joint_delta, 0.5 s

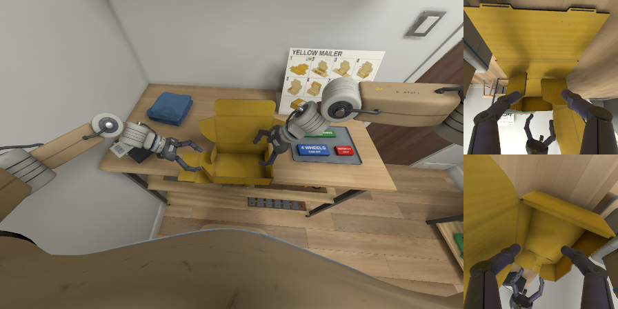R joints 88 25 -104 97 -48 -4 -40, 420 -68 110, 14 43 -89, -92 -28 -28, 67, tips 0 -42 146, 0 42 146. L joints 42 46 -54 88 -58 8 -58, 397 167 64, 10 -73 -67, 99 13 0, 67, tips 0 42 146, 0 -42 147. Torso joints 545. Base. Head 5 57. Camera 89 7 601, 53 4 -84, 8 -100 0

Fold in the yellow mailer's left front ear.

R386459511372547529670500t500500500i500500501 L500500500501500500501501t500500500i500500500
